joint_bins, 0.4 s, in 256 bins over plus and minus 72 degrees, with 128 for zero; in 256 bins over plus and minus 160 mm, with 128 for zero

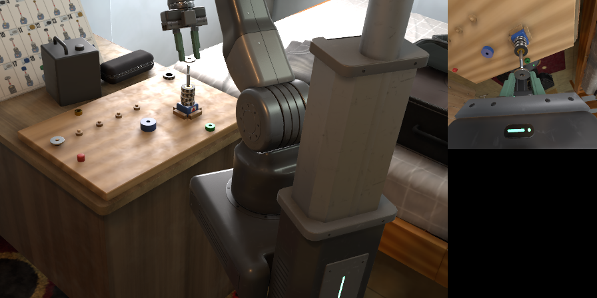R joints -6 50 68 1 87 2, 561 -10 197, -42 -3 -90, 7 -100 0, 31. Torso joints 453. Base. Camera -689 450 797, 75 -35 -55, -38 -92 6

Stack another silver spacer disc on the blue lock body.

128 130 129 128 125 128 0 128 128 128 128
